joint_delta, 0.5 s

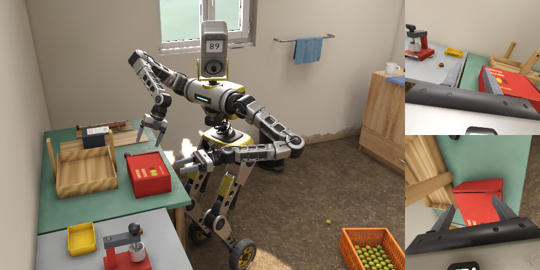R joints 129 12 -119 111 -85 67 26, 432 -38 147, 42 -11 -90, -82 37 -43, 85. L joints -7 71 -10 129 -21 -17 87, 481 253 154, 92 -38 -5, -38 -92 2, 50. Torso joints 352. Base. Camera 1307 1242 909, -62 -65 -43, -72 70 -1

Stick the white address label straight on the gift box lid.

R565761419710339484475475 L503499497500500498499500 B500500500
